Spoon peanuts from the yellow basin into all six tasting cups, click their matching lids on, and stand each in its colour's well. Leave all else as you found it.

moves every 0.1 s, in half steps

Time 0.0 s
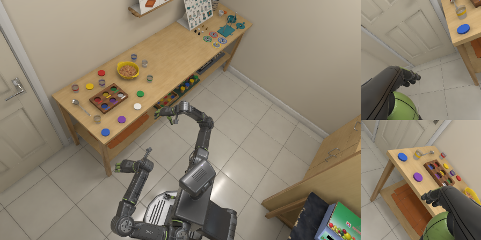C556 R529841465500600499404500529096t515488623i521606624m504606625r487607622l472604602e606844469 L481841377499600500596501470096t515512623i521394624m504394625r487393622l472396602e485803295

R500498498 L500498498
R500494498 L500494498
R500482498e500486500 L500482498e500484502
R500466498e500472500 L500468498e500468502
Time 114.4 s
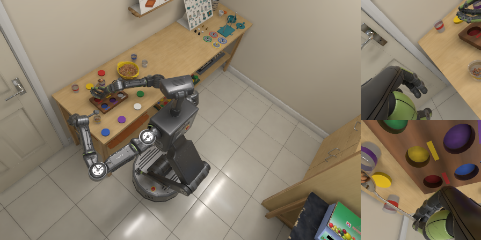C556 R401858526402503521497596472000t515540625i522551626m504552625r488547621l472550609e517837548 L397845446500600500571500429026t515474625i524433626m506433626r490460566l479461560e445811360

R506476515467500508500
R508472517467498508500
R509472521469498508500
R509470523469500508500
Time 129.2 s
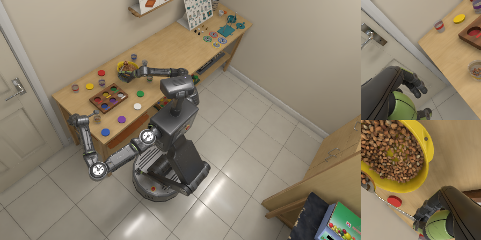C556 R442860573403503522501600494000t515540624i521551626m504553625r487548621l472550609e561839572 L397845446500600500571500429026t515474625i524433626m506433626r490460566l479461560e445811359

R538496535502516502500
R554496551500522502500
R562496563500526502500
R566496567500530502500
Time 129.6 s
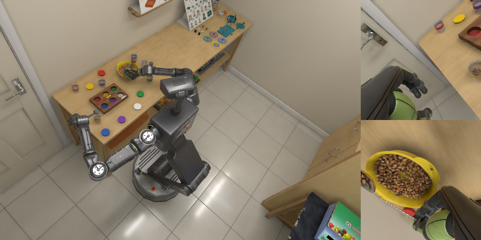C556 R454859586408501539499600494000t515540624i521551626m504553625r487548621l472550609e570838573 L397845446500600500571500429026t515474625i524433626m506433626r490460566l479461560e445811359

R564496565500530502500
R555498554500524500500
R543496542502518500500
R523498521502510500500
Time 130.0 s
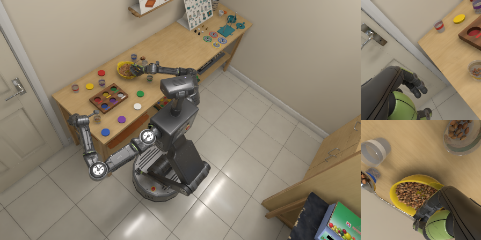C556 R465859598416501554497600495000t515540624i521551626m504553625r487548621l472550609e578837573 L397845446500600500571500429026t515474625i524433626m506433626r490460566l479461560e445811359

hold
R502498500
hold
hold
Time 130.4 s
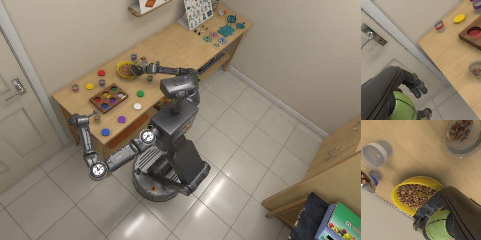C556 R465859598416501554498600495000t515540624i521551626m504553625r487548621l472550609e578837573 L397845446500600500571500429026t515474625i524433626m506433626r490460566l479461560e445811360

hold
R502496498491500505500
R502494498482500512500
R506492501478498517500
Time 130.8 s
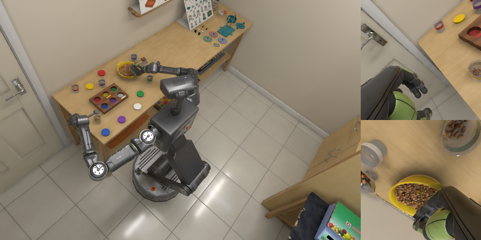C556 R465859598416501554492599486000t515540624i521551626m504553625r487548621l472550609e579837573 L397845446500600500571500429026t515474625i524433626m506433626r490460566l479461560e445811359

R507490505473498519500
R511486510471498518500
R513480512471498518500
R514474514473498521500
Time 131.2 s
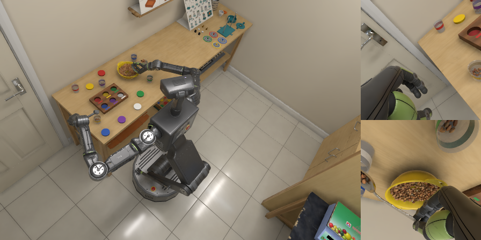C556 R467856600415501553480593468000t515540624i521551626m504553625r487548621l472550609e585835573 L397845446500600500571500429026t515474625i524433626m506433626r490460566l479461560e445811359

R514470516473500521500
R516470518473500519500
R516470518473498519500
R515472520475498519500
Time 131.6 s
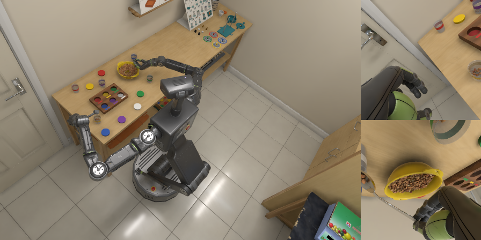C556 R470850604415499553467578447000t515540624i521551626m504553625r487548621l472550609e590833573 L397845446500600500571500429026t515474625i524433626m506433626r490460566l479461560e445811360

R517474520476500517500
R517474520476500517500
R517476520476500517500
R519476523473500519500
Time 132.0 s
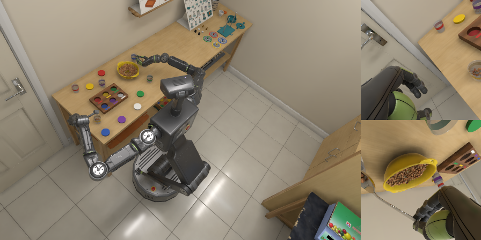C556 R474845609416499554457562434000t515540625i521551626m504553625r487548621l472550609e593833572 L397845446500600500571500429026t515474625i524433626m506433626r490460566l479461560e445811360

R521478527473498521500
R522478529473498521500
R524478529471500520500
R524480531471500520500
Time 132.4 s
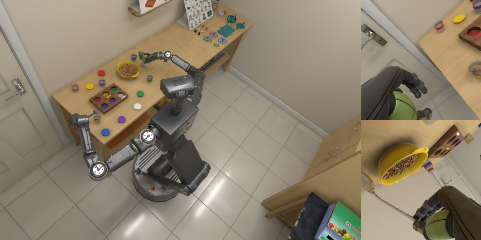C556 R478841615416497554450543424000t515540625i521551626m504553625r487548621l472550609e594837571 L397845446500600500571500429026t515474625i524433626m506433626r490460566l479461560e445811360

R524484531471500520500e491534491
R521490527475500519500t503528487i497476487m500499500e487538490
R517494522482500514500e487530492
R510496513491500507500e491518495
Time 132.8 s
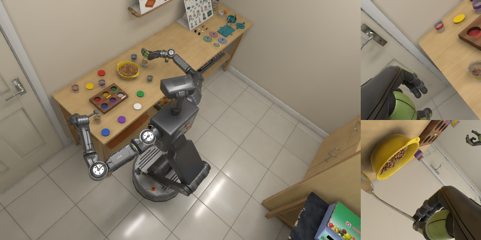C556 R482839622416497554446521418000t515540625i522551626m504553625r487549622l472550609e592844569 L397845446500600500571500429026t515474625i524433626m506433626r490460566l479461560e445811360

hold
hold
R501496496500500500500
hold
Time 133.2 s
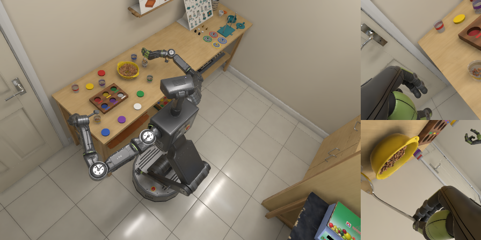C556 R482839622416497554446519418000t515540625i522551626m504553625r487549622l472550609e591844569 L397845446500600500571500429026t515474625i524433626m506433626r490460566l479461560e445811360

R502494498
R502478500
R500458498e494496503
R496454487509500495500
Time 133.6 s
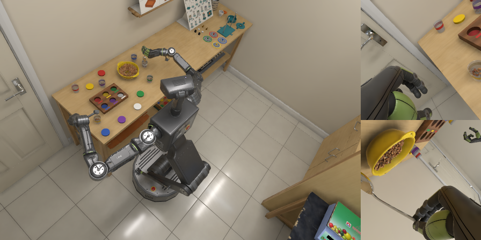C556 R482833622416496554446520418000t515540625i522551626m504553625r487549622l472550609e591844569 L397845446500600500571500429026t515474625i524433626m506433626r490460566l479461560e445811360

R491458479516500488500
R489470478518500488500
R490480483513500492500
R495492489507500495500
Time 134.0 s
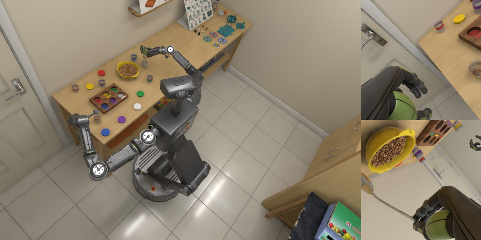C556 R480828618416497554448533421000t515540624i522551626m504553625r487549622l472550609e591839571 L397845446500600500571500429026t515474625i524433626m506433626r490460566l479461560e445811360

Rm500497499
R502498500
hold
B500501501
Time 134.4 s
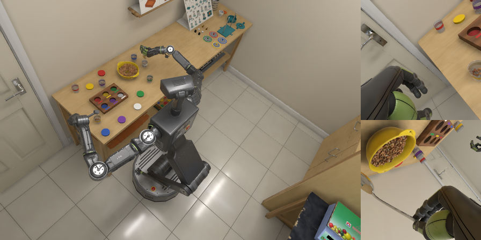C556 R480828618416497554449534421000t515540625i522551626m504553625r487549622l472550609e591839571 L397845446500600500571500429026t515474625i524433626m506433626r490460566l479461560e445811360

B501507510
B502518527
B503530545
R491494489502500498500 B503538557
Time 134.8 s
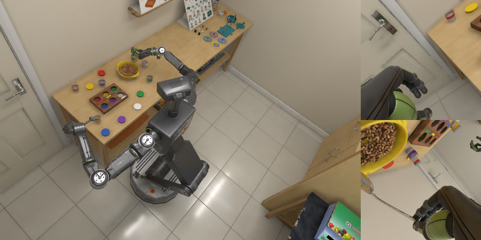C556 R458828605411497545456533416000t515540625i522551626m504553625r487549622l472550609e577839569 L393845426500600499577500437026t515474625i524433626m506433626r490460566l479461560e447811347

B503541560
B503538556
R510498503 B502530544
B501518527
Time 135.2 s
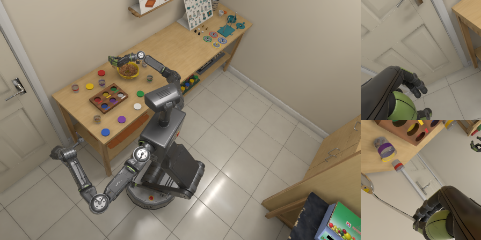C556 R426828578405497532469535412000t515540625i522551626m504553625r487549622l472550609e546839561 L387846392500600500586500448026t515474625i524433626m506433626r490460566l479461560e455811320

B501507512
B504508515
B508519531
B511531549
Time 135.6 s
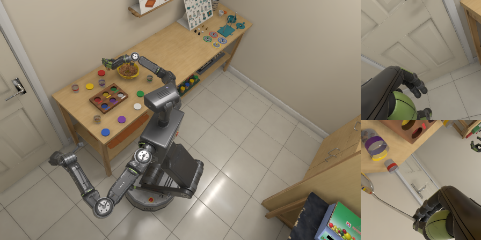C556 R411829568403497524476533409000t515540625i522551625m504553625r487549622l472550609e534839557 L387844378499600499589500455026t515474625i524433626m506433626r490460566l479461560e457811312

B513537558
B514539560
B512535554
B509526541
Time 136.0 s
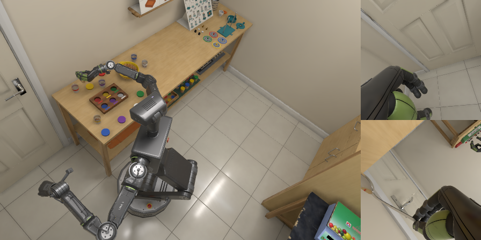C556 R377828529400498508492535407000t515540625i522551626m504553625r487549622l472550609e501839543 L385846339500600500596500471026t515474625i524433626m506433626r490460566l479461560e468811288

B505514523
hold
hold
hold
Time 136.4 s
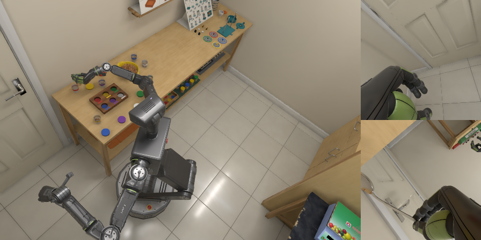C556 R374828526400497506494534406000t515540625i522551626m504553625r487549622l472550609e494839539 L387845336500600500596500473026t515474625i524433626m506433626r490460566l479461560e471811283

hold
hold
hold
hold
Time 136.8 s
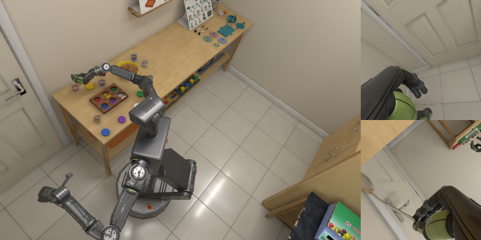C556 R373828525400497505494534406000t515540625i522551626m504553625r487549622l472550609e494839539 L387845335500600500596500473026t515474625i524433626m506433626r490460566l479461560e471811284

hold
hold
R511498511502508498500
R521500527503520496500
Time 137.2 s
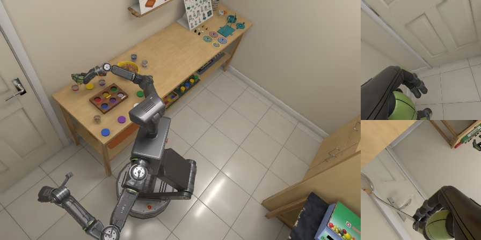C556 R375828527400498510490535407000t515540625i522551626m504553625r487549622l472550609e495838540 L387845335500600500596500473026t515474625i524433626m506433626r490460566l479461560e471811283

R532504545505532493500
R541506558507540491500
R546506567507546491500
R547506569507548491500t502528487m501497498r501497499
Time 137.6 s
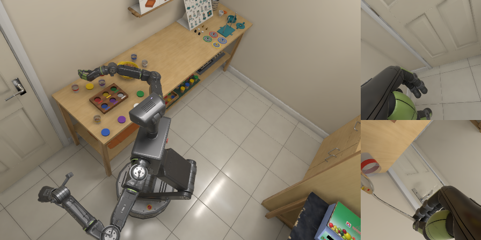C556 R382830539406503535469540414000t515540625i522551626m504553625r487549622l472550609e508829545 L387845335500600500596500473026t515474625i524433626m506433626r490460566l479461560e471811283

R547506569505550491500
R545506571505550491500
R545508574507552491500
R546508579507554491500
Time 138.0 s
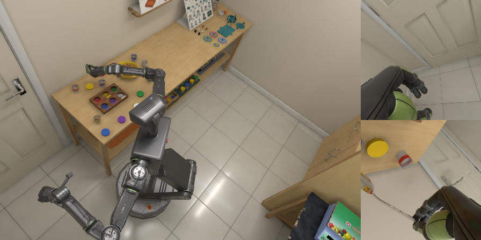C556 R394833558429506570441549436000t515540625i522551626m504553625r487549622l472550609e515822546 L387845335500600500596500473026t515474625i524433626m506433626r490460566l479461560e471811283

R548506581507556491500
R548506583508556489500
R548508581508556489500
R548510581508556489500
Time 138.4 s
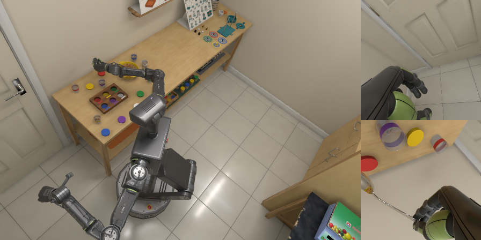C556 R405835577463506593425557467000t515540625i522551626m504553625r487549622l472550609e514824546 L387845335500600500596500473026t515474625i524433626m506433626r490460566l479461560e471811283

R546512583508556489500
R546512583508556489500
R544512578508554489500
R541512574506548489500
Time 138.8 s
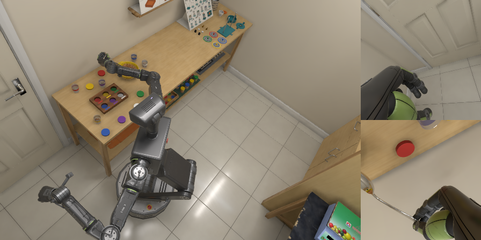C556 R416837595503501600423564501000t515540625i522551626m504553625r487549622l472550609e506829544 L387845335500600500596500473026t515474625i524433626m506433626r490460566l479461560e471811283

R533510559505540491500
R525506542503530494500
R515504524503518496500
hold
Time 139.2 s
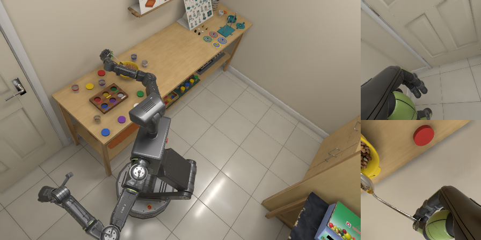C556 R421838603522498598427567517000t515540625i522551626m504553625r487549622l472550609e499832543 L387845335500600500596500473026t515474625i524433626m506433626r490460566l479461560e471811283

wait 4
R500498498
hold
Rt503528487r501496498
hold
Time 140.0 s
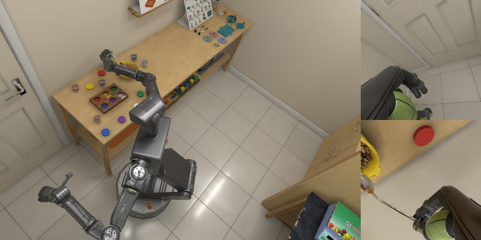C556 R421839603521498598427567517000t515540625i522551626m504553625r487549622l472550609e499832543 L387845335500600500596500473026t515474625i524433626m506433626r490460566l479461560e471811283

hold
R504526499501498504500
R508552499503496506500
R508562499
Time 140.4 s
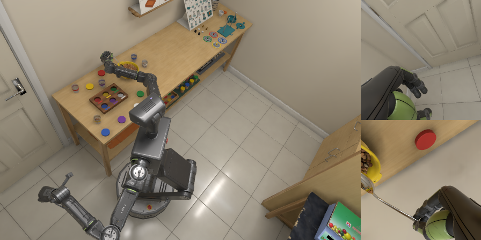C556 R422844603520498598426565517000t515540625i522551626m504553625r487548622l472550609e502834543 L387845335500600500596500473026t515474625i524433626m506433626r490460566l479461560e471811283

R506556499
R506550499498500498500
R508544497497500494500
R515538494496500485500
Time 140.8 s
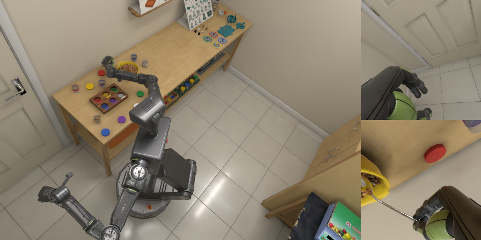C556 R423856603520498598427566516000t515540625i522551625m504553625r487549622l472550609e503836542 L387845335500600500596500473026t515474625i524433626m506433626r490460566l479461560e471811283

R521532493493500479500
R523528493491500475500
R521528495492500473500
R515528496492500473500
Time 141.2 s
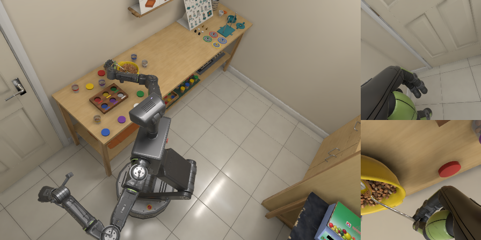C556 R427863602519500598440579512000t515540625i522550625m504553625r487549622l472550609e504836542 L387845335500600500596500473026t515474625i524433626m506433626r490460566l479461560e471811283

R506528497492500473500
R502528498492500471500
R500524500492502469500
R496516501490502466500
